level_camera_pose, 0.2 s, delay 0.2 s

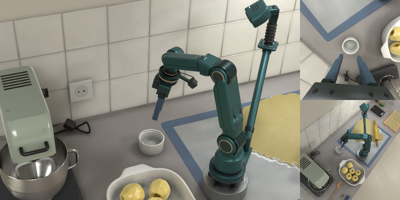R 50 1049 1312, -20 98 3, -26 -3 -97, 45. Camera 1210, 1 61 80, 100 -2 0
R513762578480598503474497403045

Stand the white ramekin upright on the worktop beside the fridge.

R514782587466594505485500401042
